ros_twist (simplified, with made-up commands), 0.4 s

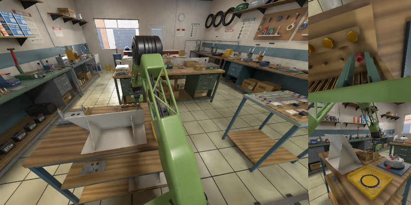R 873 -4 18, 0 0 -100, -22 -97 0, 27. Base. Head -22 32. Camera 23 161 623, 78 -31 -54, -37 -93 0

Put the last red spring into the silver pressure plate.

twist: {linear: {x: 0.000, y: 0.000, z: 0.000}, angular: {x: 0.00, y: 0.00, z: 0.00}}
gripper: {position: 0.010}
cmd_vel: {linear: {x: 0.000, y: 0.000}, angular: {z: 0.000}}
head: {pan: 0.00, tilt: 0.00}
